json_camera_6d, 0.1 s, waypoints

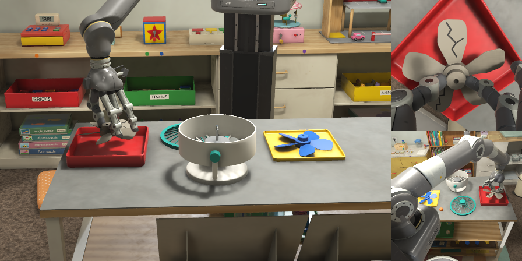R -273 -26 1782, 5 94 34, 73 20 -66, 29, tips 0 -28 175, 30 94 177, 0 24 178, -30 94 177. Base. Camera 747, -1 -93 -38
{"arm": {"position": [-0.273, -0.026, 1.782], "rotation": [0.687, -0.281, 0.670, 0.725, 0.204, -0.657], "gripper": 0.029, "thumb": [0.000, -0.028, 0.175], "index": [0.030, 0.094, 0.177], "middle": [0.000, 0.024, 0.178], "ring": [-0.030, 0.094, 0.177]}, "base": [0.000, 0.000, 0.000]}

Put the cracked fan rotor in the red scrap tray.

{"arm": {"position": [-0.274, 0.000, 1.793], "rotation": [0.686, -0.278, 0.672, 0.726, 0.203, -0.657], "gripper": 0.013, "thumb": [0.000, -0.021, 0.173], "index": [0.030, 0.094, 0.177], "middle": [0.000, 0.011, 0.174], "ring": [-0.030, 0.095, 0.176]}, "base": [0.001, 0.000, -0.001]}
